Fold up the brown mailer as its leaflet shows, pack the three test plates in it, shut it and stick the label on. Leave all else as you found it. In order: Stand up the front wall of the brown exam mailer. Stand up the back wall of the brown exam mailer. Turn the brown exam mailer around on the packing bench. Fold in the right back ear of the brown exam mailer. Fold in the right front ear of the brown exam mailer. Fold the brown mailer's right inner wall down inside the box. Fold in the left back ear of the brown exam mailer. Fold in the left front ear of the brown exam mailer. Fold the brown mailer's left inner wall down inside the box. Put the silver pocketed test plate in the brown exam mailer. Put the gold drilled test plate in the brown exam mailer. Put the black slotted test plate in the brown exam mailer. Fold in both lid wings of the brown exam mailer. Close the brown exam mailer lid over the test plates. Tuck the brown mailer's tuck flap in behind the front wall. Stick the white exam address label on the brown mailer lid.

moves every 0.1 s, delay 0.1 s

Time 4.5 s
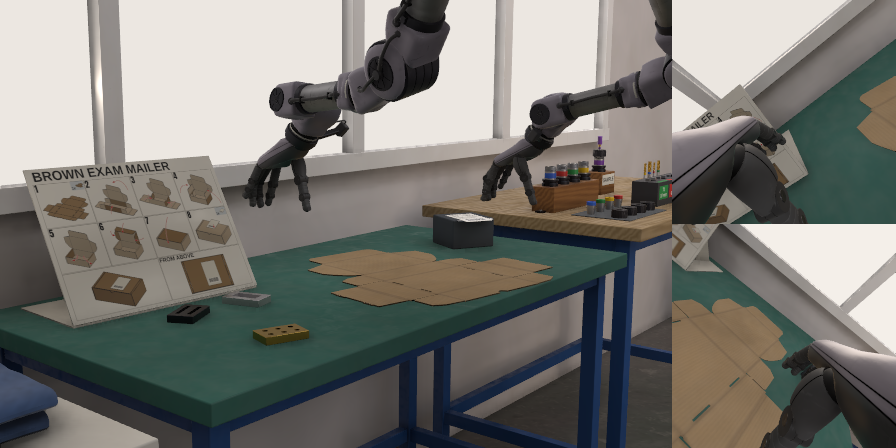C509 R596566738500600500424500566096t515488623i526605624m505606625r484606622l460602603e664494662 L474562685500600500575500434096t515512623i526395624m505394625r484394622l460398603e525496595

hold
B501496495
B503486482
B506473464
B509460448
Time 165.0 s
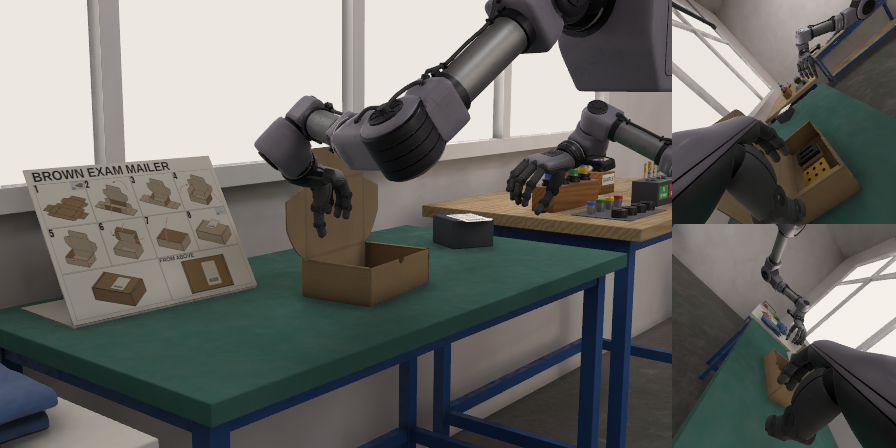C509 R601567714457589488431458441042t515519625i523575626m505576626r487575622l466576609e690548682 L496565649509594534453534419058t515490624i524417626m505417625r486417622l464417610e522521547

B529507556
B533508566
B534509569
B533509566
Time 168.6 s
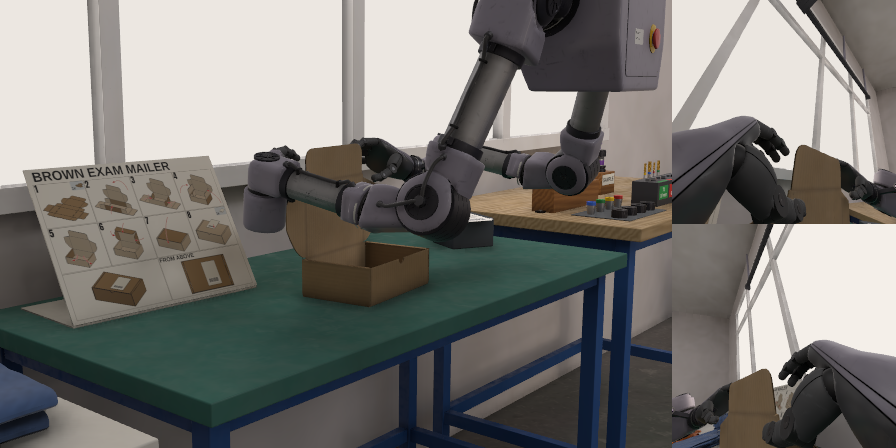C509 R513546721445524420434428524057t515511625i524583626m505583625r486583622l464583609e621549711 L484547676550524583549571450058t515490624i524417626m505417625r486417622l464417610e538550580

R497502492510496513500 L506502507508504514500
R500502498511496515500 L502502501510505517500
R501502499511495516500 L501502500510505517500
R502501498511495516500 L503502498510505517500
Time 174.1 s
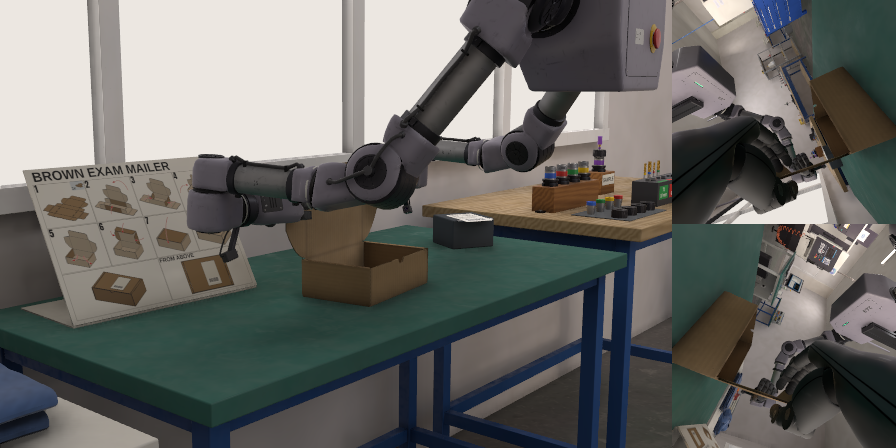C509 R520564730418517445552483416022t515530624i522566625m505568625r488566622l468567610e603537726 L478564666514517597402517511021t515470624i522434625m505434625r488434621l468433610e517538589

Rt499500500i500498500m500498500r500498500l500498500 Lt500499500i500502500m500502500r500501500l501503500
Rt500500501i500497501m500495500r500496500l501497500 Li500500501r500504500l501504500
Rm500495500 Lt500491498i500504499m500503499
Rt501502500i500499500m500499500 Lt500499500i500502500r500501500
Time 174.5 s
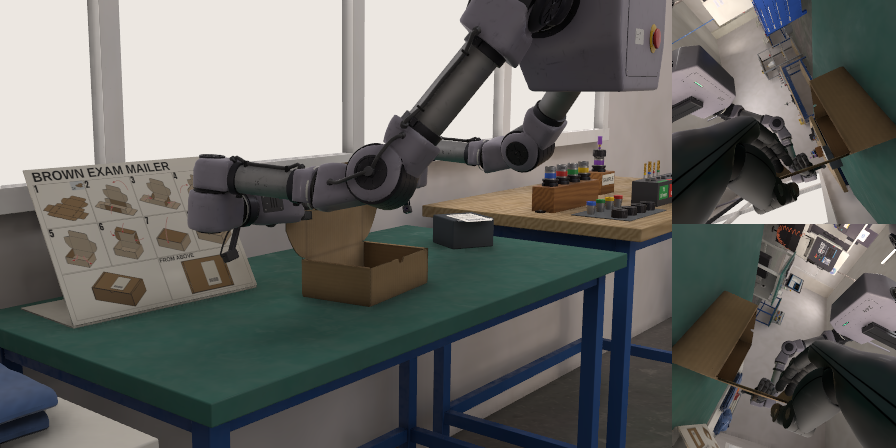C509 R520564730418517445552483416018t515531624i522563626m505565625r488563622l468564610e603537726 L478564666514517597402517511021t515470624i522434626m505435626r488436622l468436610e517538590

Rt501511497i500495498m500498499 Lt500497499i500503499r500501500
Rt500499500i500500499m500499500 Lt501491497i499506498m500503499
Rt500498501i500499501r500498500l501497500 Lt500500501i500502500m500502500r500502500l500502500
Rt499495501i500499501m500496500r500499500l501496500 Lt499501502i500502501m500504501r500504500l501504500
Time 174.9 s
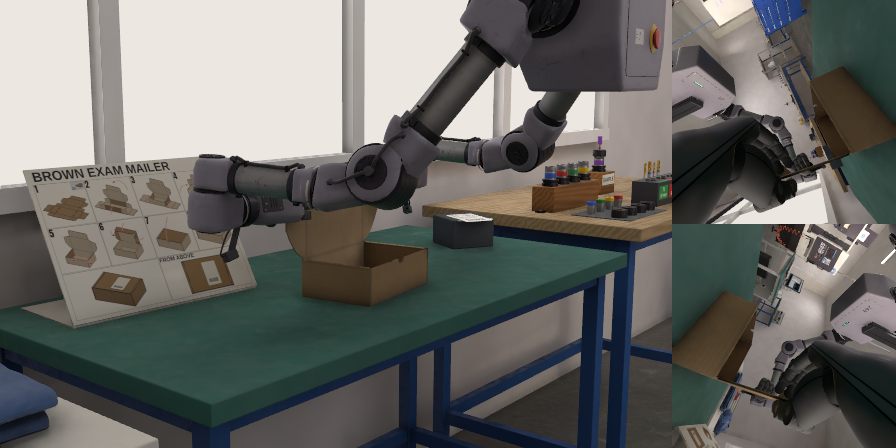C509 R520564730418517445552483416011t515535623i522560625m505563625r488562622l468564610e603537726 L478564666514517597402517511009t516463622i522440624m505438624r488437622l469437610e517538589

Rt500506498i500498499m500499499r500499500 Lt499507502r500501500
Rt502521493i499491496m500495498r500497499 Lt501492498i500503499m500502499r500501500
Rt500501501i500500501m500498501r500498500 Lt502477492i499510496m500506497r500503499
Rt501503499i500498500m500499500l501497500 Lt500499500i500500501m500501500r500502500
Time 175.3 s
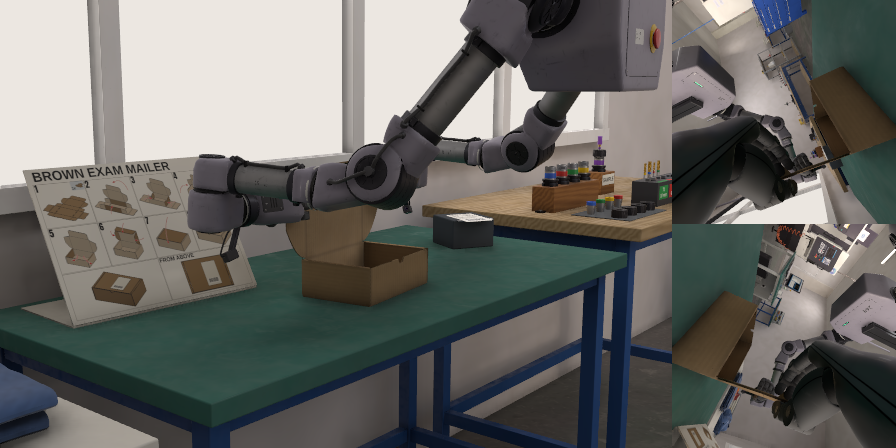C509 R520564730418517445552483416002t515540622i521555623m505559624r488561622l469560610e603537726 L478564666514517597402517511006t515463624i521442624m505442625r488439622l469440610e517538589

Rt502513495i500494498m500497499r500497499 Li500497502m500500501
Rt502517493i499491496m500497498r500497499 Lt500506502i500496502r500502500
Rt502513495i500495498 Li500501500m500501500r500501500l500501500
R501500499t502513495i500495498r500496499 L501500499t500496499i500503499r500501500
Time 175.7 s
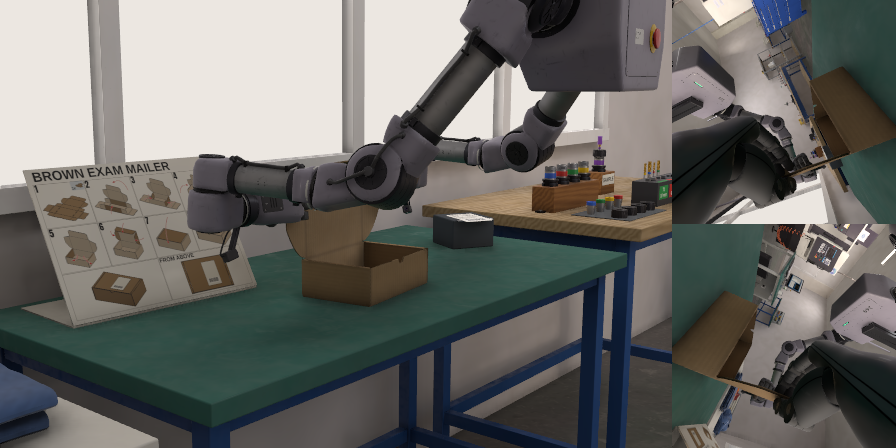C509 R520564730418517445552483416001t515541622i521554624m505558624r488560622l470557610e603537726 L478564666514517597402517511009t515466625i521441626m505442625r488441622l469441610e517538589

R502500498t503516492i499493497m500496498 L503500499t501489497i499506498m500503499r500502499l500502500
R503500498t503521490i499490496m500495498r500495498 L504500498t501484494i499508497m500504498l501506500
R503500498t504524487i499488494m500494497r500494498 L504500498t502481493i499509497m500505498r500503499
R502500498t504526486i499487494m500493497 L503500498t504472486i499512494m500508496r500504498
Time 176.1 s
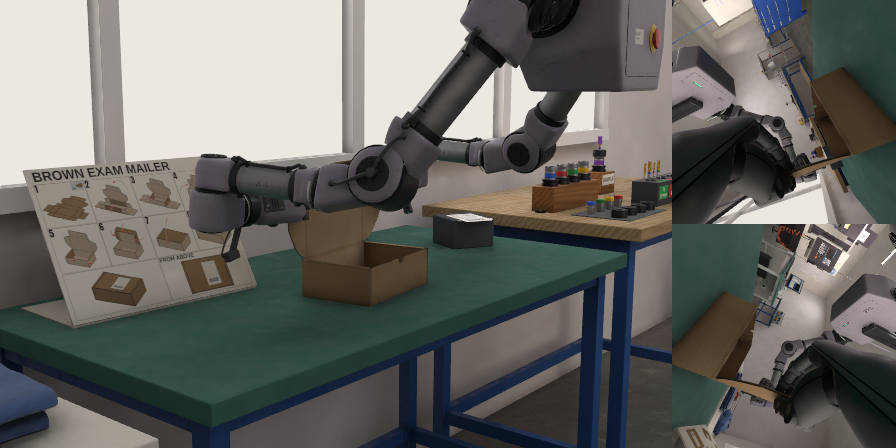C509 R521564730418517445552483416000t515541622i521554623m505558624r488560622l470557610e604538726 L479564665514517597402517511001t515461623i521447624m505443625r488441622l470445610e518539588

R503501498500502500500t505529485i499485494m500491497l500499500 L504500498500499500500t505467482i499515493m500510495r500506498
R504501495500508500500l501497500 L507500498500492500500i499515493m500510495
R507501492500515499500i499484493m500490496 L511500498500485500500
R509501489499518499500t505529484 L514501497500482499500i499516492
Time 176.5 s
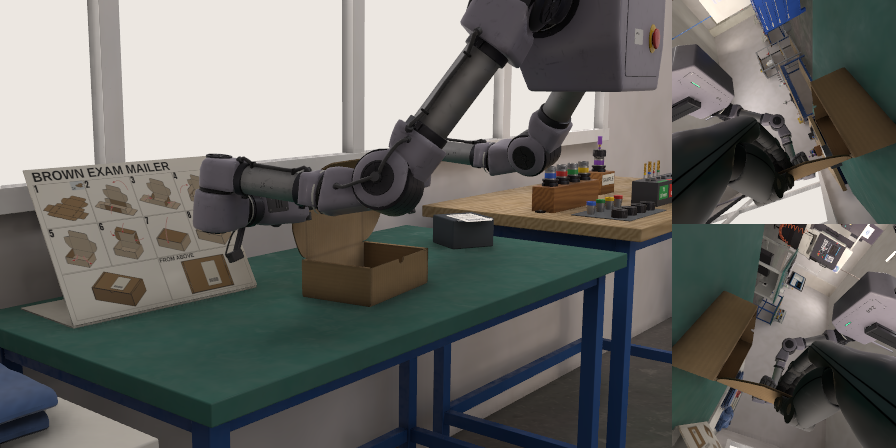C509 R522564729414517451546484413000t515542622i521553624m505557624r488559622l470555610e613542723 L481564665507518598401516504000t514459623i521448624m505444624r488442621l471447610e524543581

R507501488499519500500 L513500499500481499500
R505501489499519500500 L512500501501481500500
R504501489499519500500 L512500501501481500500
R504501489500519500500 L512500501501481500500
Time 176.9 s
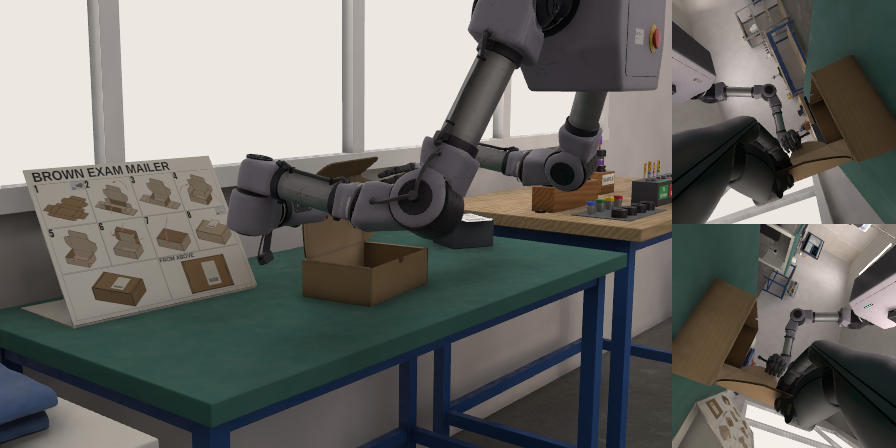C509 R524564725405518475522483404000t514541622i521553624m505556624r488559622l471554610e631548715 L485564664481518597404516478000t514459623i521448624m505445624r488442621l471447610e538548569

R502501490500519501500 L511500503501481500500
R501501489499519501500 L510500504501481500500
R501501489499520500500 L510500504500481499500
R500501489500520500500 L510500504500480499500
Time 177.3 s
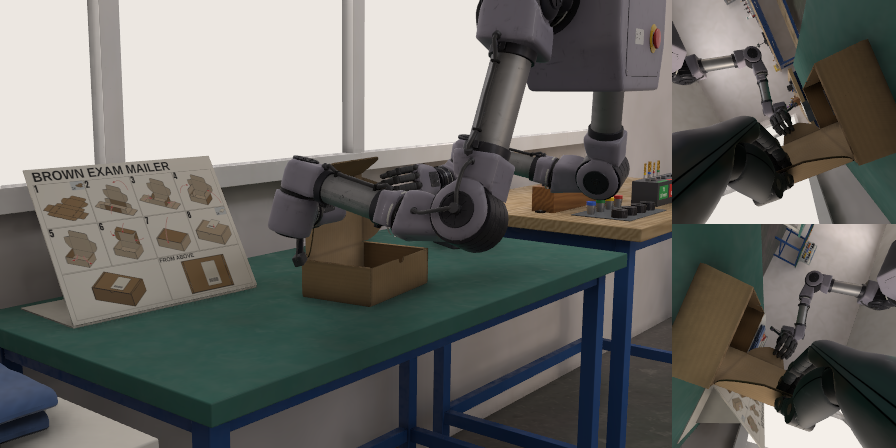C509 R525564722402518501496483402000t514542622i521553624m505556624r488559622l471554610e643551704 L488564665457517588413516454000t514459623i521448624m505444624r488442621l471447610e554551564

R500501489500520500500 L510500505501480500500t507469483r500506498
R499501488500519500500 L510500507501480500500
R497501486499519501500t507530484r500494498 L511500509501481500500
R493501483499517501500 L513500514501483500500
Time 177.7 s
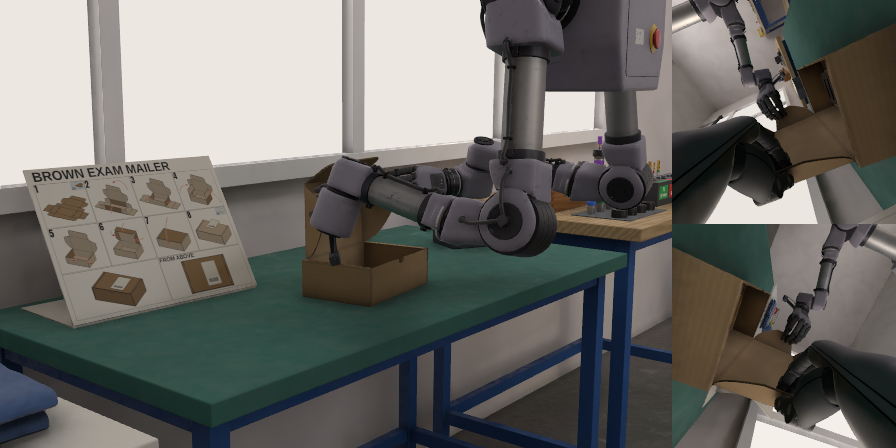C509 R524564718406518528470483406000t514542622i521553624m505556624r488559622l471554610e646554684 L491564666434518573429517432000t514459623i521448624m505444624r488442622l471447610e574554570

R490500481500513500500 L513500517500487500500
R491500486500508500500 L508499513500492500500
Rt506528485i499483491r500493497 L503499506
Lt506471484i499518491m500510495r501507497
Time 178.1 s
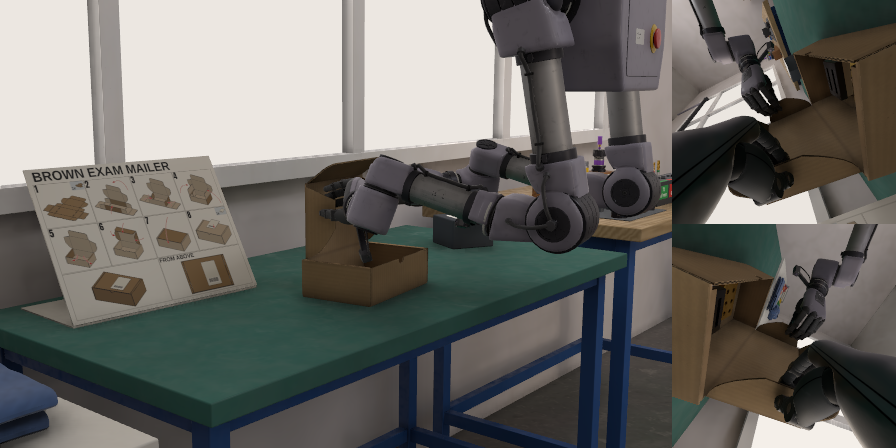C509 R522564713411517542455483412000t515543622i521554624m505557625r488559622l471554610e641554667 L495564671424517562440517422000t515458622i521447624m505444625r488442622l471447610e587553583

hold
Rt504521490i499486494m500493497r500495498 Lt505477489i499514493m500507496r500506498
R501500501t501507497i500495498m500497499r500498499 L499499500t502492497i500505498m500502499r500502499
R502500503t500499500i500501500m500501500r500501500 L498499498t499500500i500499500m500499500r500499500
R503500504l500501500 L498499497t500501500l500499500
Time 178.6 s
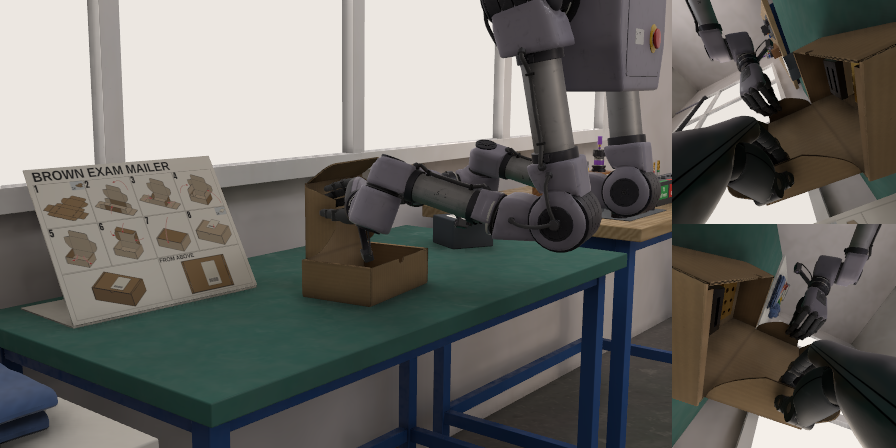C509 R522564714411517542455483412000t515542622i521555625m505557625r488560622l471554610e641554668 L495564671424517562440517422000t515459622i521446624m505444625r488441622l471447610e586553582

R503500503 L498500496t500499500
R506501503l500501500 L500500493t500499500
R510501502500499500500t501500500i500502500m500502500r500502500l499503500 L501500490500501500500t500500499i500498500m500498500r500498500l499497500
R513500502500498500500t501495500i501506500m500506500r499506500l499505500 L503500488500502500500t500505499i501494500m500494500r499494500l499495500
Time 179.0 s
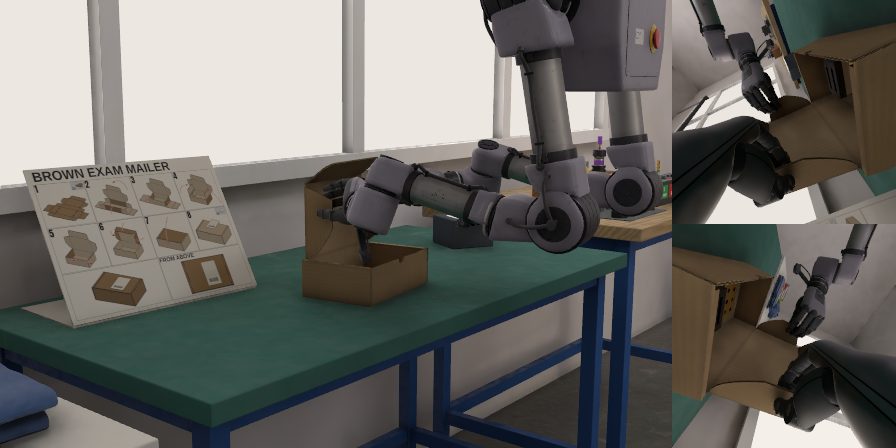C509 R524564715411517542455483412002t515540622i521555624m505558625r488561622l470555610e645554672 L494564668424517562440517422002t515461623i521446624m505443625r488441622l471446610e585553577

R513499503500497500500i500503500m500502500r500502500 L503500486500503500500t500502499i500497500m500498500r500498500l499496500
R518500507500492500500t500492500i500505500m500504500r500503500l499506500 L502501480500509500500t501506500i500495500m500496500r500497500l499494500
R523501511497485500500t500493501i500504501l499506500 L500500475501515497500t501506501i500496501m500497500r500498500l499494500
R524498515484480499500t500491502i501507501m500506501r500505500l499507500 L496498473506520485500t501510501i501492501m500493500r499494500l499494500
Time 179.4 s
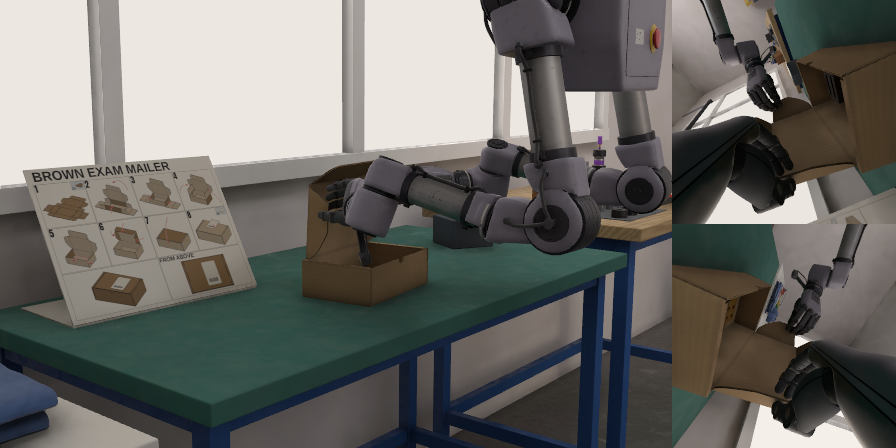C509 R531564717408518534463482409014t515532623i522561624m505563625r488565622l469561610e656551688 L496564661430518569433517428013t515467623i522440624m505438625r488436622l469440610e575551560

R521494520469478497500t500496501i500504500m500504500r500503500 L491495474511521470500t500504502i500496501m500496501r500497500l499495500
R516491522458480496500t500495501i501506500m500506500r500505500l499506500 L486491476513520460500t500504501i501494500m500495500r500495500l499494500
R511490522454483495500t500499500i500502500m500502500r500501500l500502500 L485490480514517456500i500497500r500498500
R509491520452484493500t500496500i500504500m500504500r500504500l499504500 L486492483513516454500t500504500i501494500m500495500r500495500l499494500
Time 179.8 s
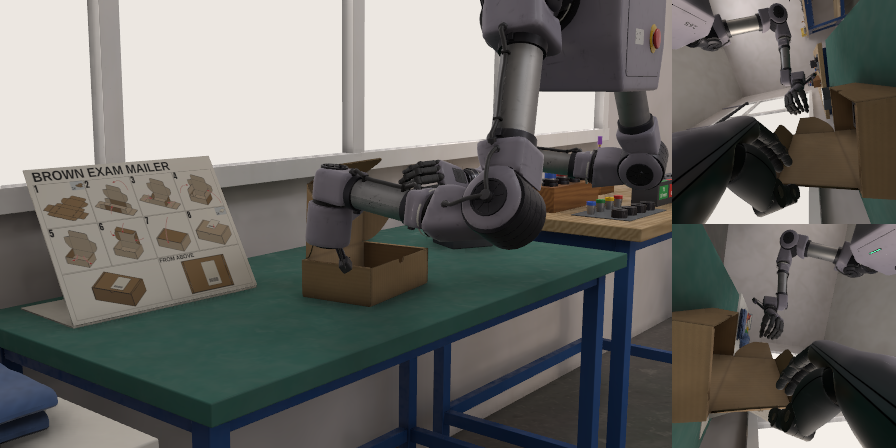C509 R539562723404529495487442419028t515526624i522568625m505569625r487570622l467569610e658542715 L493562651463529588433558453026t515474624i522433625m505432625r487431622l468432610e549543545

R506493519453485490500t500498500i500502500m500502500r500502500l500502500 L486494487511515453500t500501500i500499500m500499500r500499500l500499500
R495495517455486482500t500495500i500505500m500505500r500505500l499505500 L482496497503514452500t500504500i500497500m500497500r500497500l499497500
R484498515460487474500t500498500i500502500m500502500r500502500l500502500 L480498508493513453500t500502500i500499500m500499500r500499500l500499500
R478500515464487469500t500495500i500504500m500504500r500504500l499504500 L478500514486514454500t500505500i500495500m500495500r500495500l499495500
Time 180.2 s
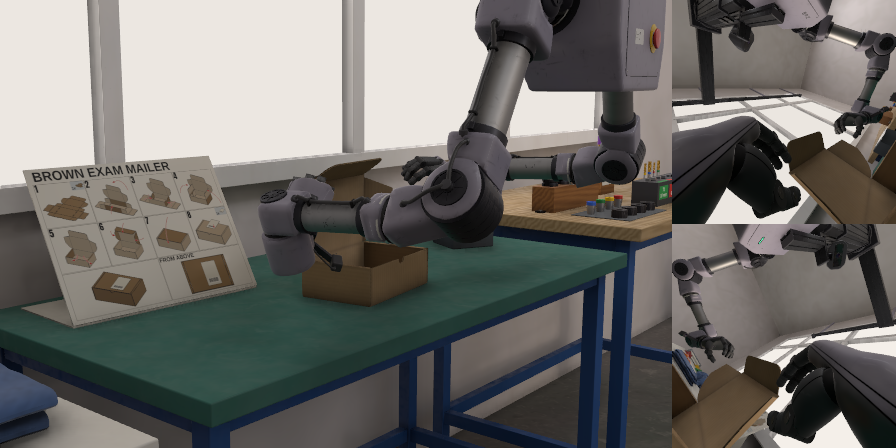C509 R540559729416532456481407468035t515522624i523572625m505573625r487574622l467573610e646543721 L488560648503531595479593470033t515477624i523429625m505429625r487428622l467428610e540543553

R475501514466487466500t500498500i500502500m500501500r500502500l500502500 L477501517483513455500t500501500i500498500m500498500r500499500l500499500
R473501512467487464500t500495500i500505500m500504500r500504500l499505500 L477502520480513455500t500504500i500496500m500496500r500496500l499496500
R468501508468487462500t500498500i500502500m500501500r500501500l500502500 L479501525478512456500t500502500i500499500m500499500r500499500l500499500
R459500499474488458500t500496500i500504500m500504500r500504500l499504500 L484500538472511459500t500505500i500496500m500496500r500495500l499496500
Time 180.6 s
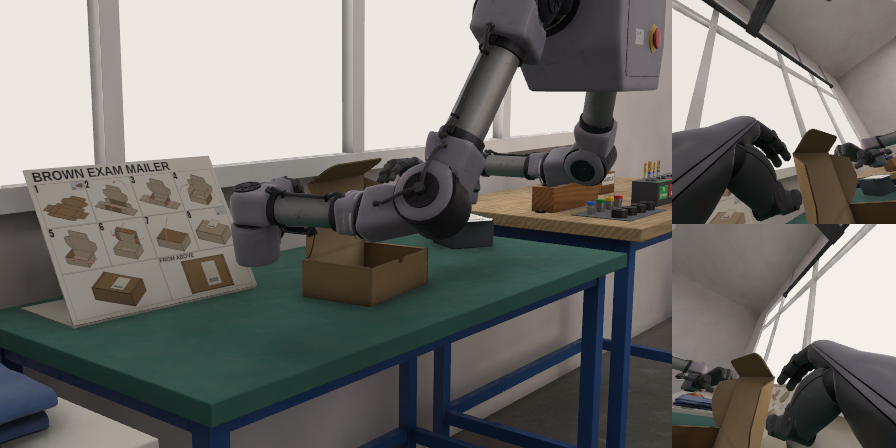C509 R531560733446538425439421504043t515518624i523576625m505576625r487577622l466577610e629543723 L480560654545538581530579447041t515481624i523425625m505425625r487424622l466425610e530544567

R453499490481490458500t500496500i500504500m500504500l499504500 L490499547470510465500t500506500i500495500m500495500r500495500l499495500
R466498491490494471500 L495498535478506478500r500497500
R487499496497499488500 L498499513
L502501499t500501500
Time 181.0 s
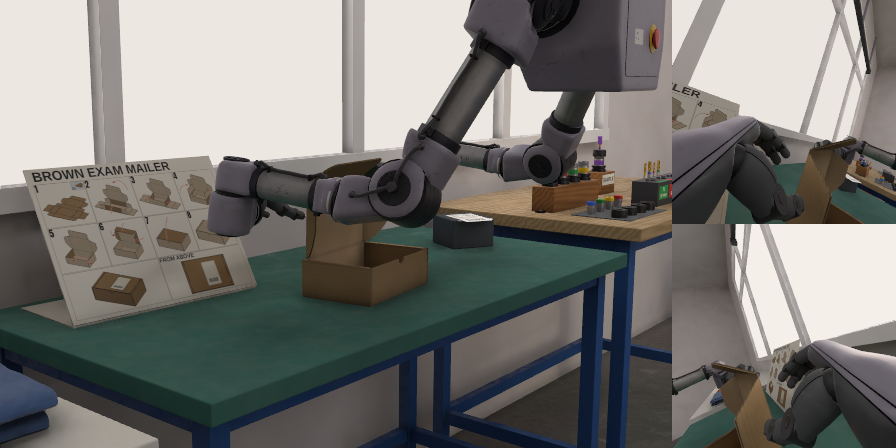C509 R516560731474537411409459509051t515514624i523580625m505580625r486580622l465581610e613543722 L477560669570537561547541422052t515486624i523420625m505420625r486420622l465420610e525544583

hold
hold
hold
R500500501 L500500500
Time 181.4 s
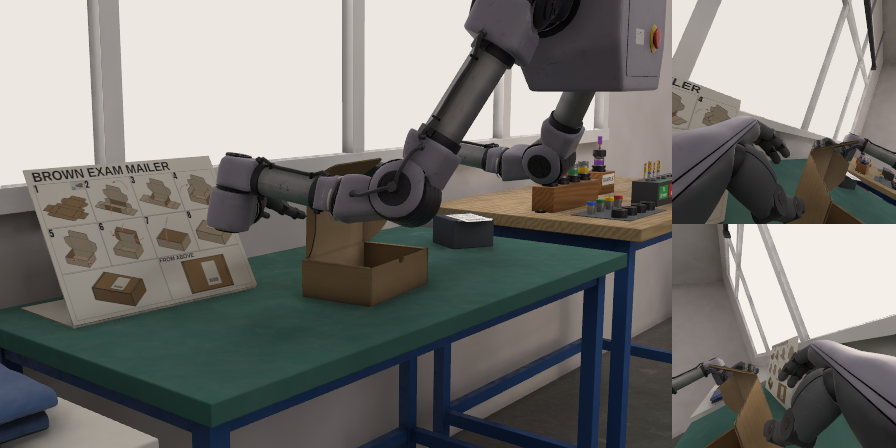C509 R517560730474538411409460510052t515514624i524580625m505581625r486581622l465581610e614543721 L477560668569538562547541422052t515487624i523420625m505419625r486420622l465419610e526544582

R500500501 L500500501
R499499501
hold
hold
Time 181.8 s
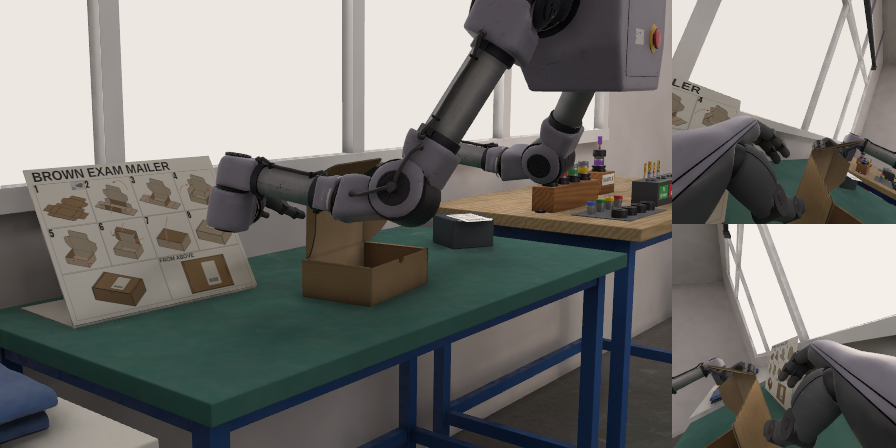C509 R517560730474538411409460510052t515514624i524580625m505581625r486581622l465581610e613543721 L477560669569538562548541422052t515487624i523420625m505419625r486420622l465419610e526544583

hold
R497500493 L505500506
R494500486 L510501511
R496501482 L514501511
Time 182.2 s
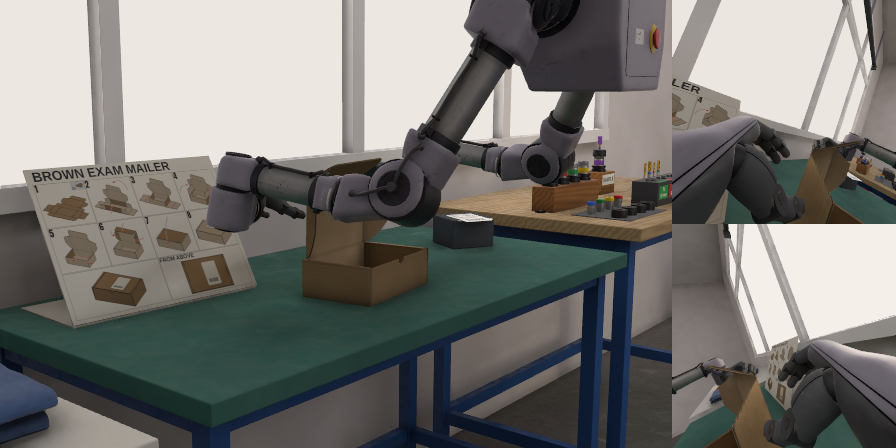C509 R516560729474538411409460510052t515514624i524580625m505581625r486581622l465581610e613544720 L479560670569538562547541422052t515487624i523420625m505419625r486420622l465419610e527545584

R499501481t500502500i500498500m500498500r500498500 L516501508t500498500i500502500m500502500r500502500
R499501481t500505500m500499500l500498500 L517501508t500496500m500501500l500502500
R499502482t501511499i500496500m500498500r500496500l501495500 L516502508t501489499i500505500m500502500r500504500l501504500
R504505485500499502500t502521497i499491499m500495499 L515504502501501501500t502478496i499511499m500505499
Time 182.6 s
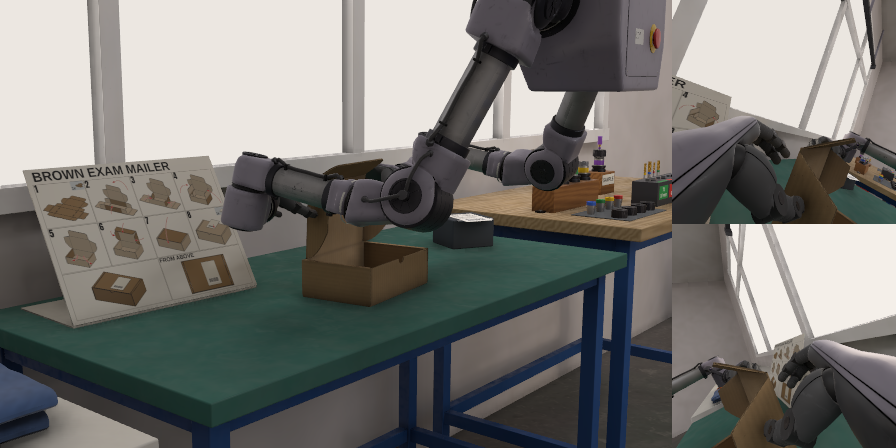C509 R515560721474538411409460510048t515515624i523579625m505579625r486579622l465580610e614547714 L485560674569538562547541422049t514485624i523422625m505421625r486421622l465421610e533548585

R510507488500499503500t502523495i499489498m500493498r500496500l501496500 L514507495502501501500t502476495i499512498m500507499r500504500l501504500
R515511489501499503500t502521494i499488498m500493498r500495500l501495500 L516511490502501502500t502480495i499511498m500508499r501506500l501506500
R516513490502500503500t500506499i500495500m500498500 L517513490502500503500t500496500i500505499m500503500
R516514490503500504500t499495502i500498500m500499501r501494500l501495500 L516514490502500504500t499506502i500503500m500502500r501506500l501506500
